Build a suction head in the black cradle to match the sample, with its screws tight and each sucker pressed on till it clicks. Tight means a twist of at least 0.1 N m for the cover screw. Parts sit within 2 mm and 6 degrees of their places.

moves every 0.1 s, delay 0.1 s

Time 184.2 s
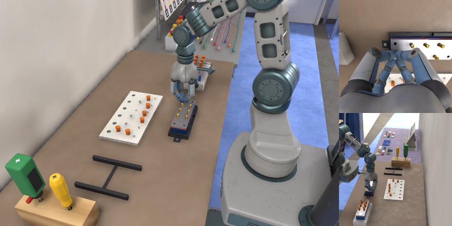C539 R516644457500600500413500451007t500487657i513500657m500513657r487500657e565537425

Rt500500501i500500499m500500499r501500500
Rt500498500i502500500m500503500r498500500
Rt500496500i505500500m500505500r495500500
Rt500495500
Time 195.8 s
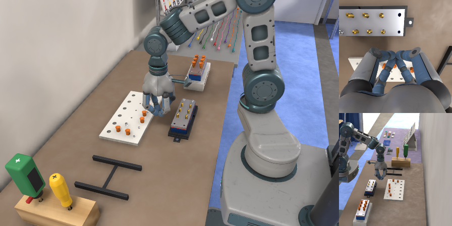C539 R495638427499600501413499451007t500487657i514500656m500513656r488500657e557536416

R523508489
R512510494
R504510498
R501509500
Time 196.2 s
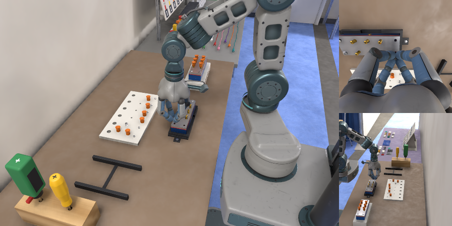C539 R506641422499600500413500451007t500487657i514500656m500513656r488500657e564534415

R500507500
R500503500
hold
hold
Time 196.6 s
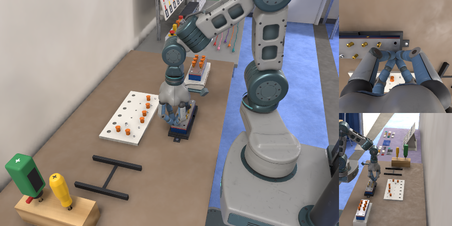C539 R506644422500600500413500451007t500487657i514500656m500513656r488500657e563535415

hold
R500502500
R500504500
hold
hold
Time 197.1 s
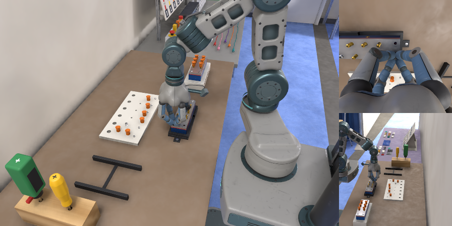C539 R506645422500600500413500451007t500487657i514500656m500513656r488500657e562535415

R500501500i496499499m500497499r504499498
Rt500501499i499500499m500499499r501500499
Rt500499500i501500500m500501500r499500500
Rt500496500i503500500m500503500r497500500
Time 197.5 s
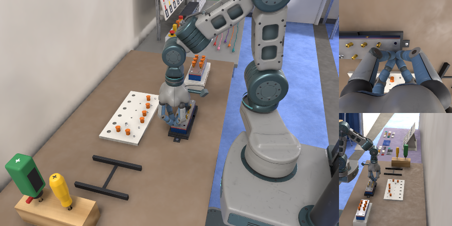C539 R506645422500600500413500451008t500487657i514500657m500514657r487500657e562535415

Rt500496500i504500500m500504500r496500500
Rt500496500i504500500
Rr497500500
Rr497500501
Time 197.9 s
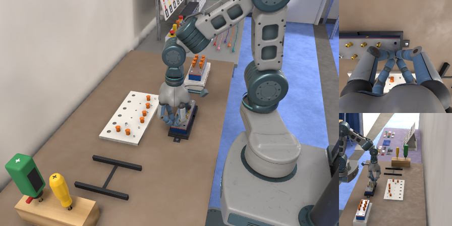C539 R506645422500600500413500451014t500484656i516500656m500517657r485500656e562535415

R499499500t500498501i502500501
R495487501500503500500i502500501
R487476502500506500500i500500501
R470477505500510500500m500501500r499500500
